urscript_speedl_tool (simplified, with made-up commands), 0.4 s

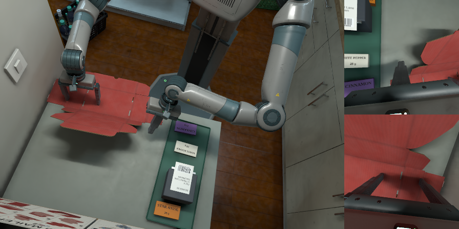R -250 1044 552, -1 99 -11, -100 0 9, 128. L 62 988 400, -27 92 -27, -96 -25 11, 0. Base. Camera 1909, 14 89 43, 99 -15 0

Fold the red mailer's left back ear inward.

right: speedl(in_tool([-0.001, 0.002, 0.000, -0.01, 0.00, 0.00]), a=5)
right: rq_move(0)
left: speedl(in_tool([-0.018, -0.001, 0.021, 0.11, 0.04, 0.01]), a=5)
left: rq_move(255)
set_base([0.000, 0.000, 0.000])
